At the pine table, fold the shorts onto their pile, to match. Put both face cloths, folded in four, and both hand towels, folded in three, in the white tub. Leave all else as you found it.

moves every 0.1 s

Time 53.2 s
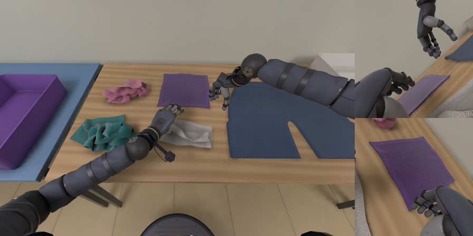C552 R546623368500598480456518588064t515507624i521586626m504587625r487587622l472589609e612562298 L501634350533577555460564435090t515506625i521401626m504401626r487401622l473402605e405619267 E500552

R516496503i500502500m500501500r500502500l500501500 L516501494e512507501
R516496502 L518501494e514508501
R517496502t500499500m500502500l500501500 L518501494
R518495503502501500500 L518500495
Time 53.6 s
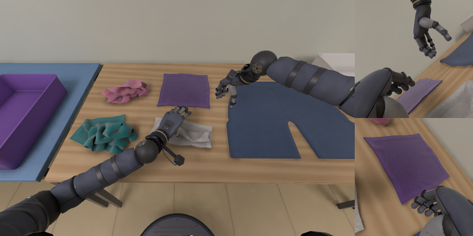C552 R553621369500598480457518588067t515506624i521588626m504588625r487589622l472590609e614562296 L508635347533577555460564435090t515506625i521401626m504401626r487401622l473402605e411622267 E500552

R517496502504502500500t500498500i500501500m500502500r500501500l500502499 L518500496
R517496501506503500500 L518500499
R516496500508504500500t500498500i500502500r500502500l500502499 L518500502
R516496501509504500500m500501500l500501500 L518500505
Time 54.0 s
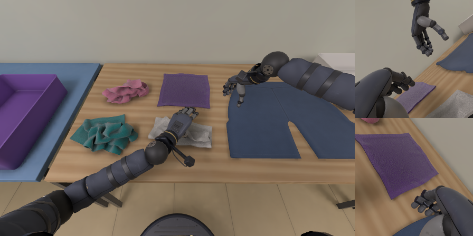C552 R561619370500599489460510591070t515504624i521589626m504589625r487590622l472592608e620561290 L516635347533577555460564434090t515506625i521401626m504401626r487401622l473402605e418624268 E500552

R515496501508504500500m500501500e512496486 L518500507
R515496501506504500500t500499500r500501500 L517500508
R515496502505503500500t500498500i500501500m500502500r500501500l500501500 L517499508
R515496502r500501500 L517499508
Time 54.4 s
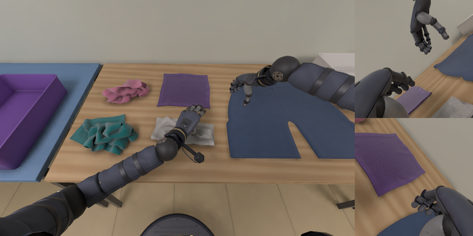C552 R567618371499600499465500594073t515503625i521590626m504591625r487591622l472592608e624560285 L524635350533577555460564435090t515506625i521401626m504401626r487401622l473402605e426625272 E500552

R515496502i500502500r500502500l500502499 L517499508e515498510
R514496503 L516499509
R513496503t500498500i500502500m500501500r500502500l500503499 L515500510
R513496502 L514500511
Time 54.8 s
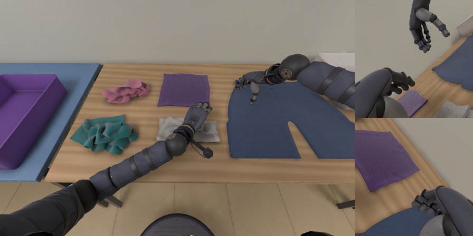C552 R573616372499600500466500594076t515502625i521592626m504592625r487593622l473592608e626560283 L531635354533577555460564434090t515506625i521401626m504401626r487401622l473402605e433625276 E500552

R514496502t500498500i500502500m500502500r500501500 L513499512
R513497503l500502499 L513498513
R512497503r500501500 L512498514
R510498503 L509499511
